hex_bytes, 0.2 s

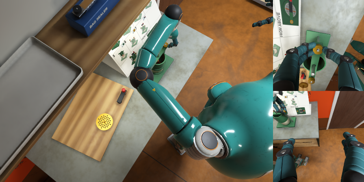R 565 735 603, -59 71 39, 56 0 83, 126, tips 0 -75 146, 12 74 147, -12 74 147. L 144 893 540, 1 100 0, 89 -1 -45, 16, tips 0 18 144, 12 -14 145, -12 -16 146. Base. Camera 1048, -1 95 30, 100 1 0

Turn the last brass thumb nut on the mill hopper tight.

800800800800800800000800800800800800800800800800800800800800800800FAA80092289A80073885480070C874800800800
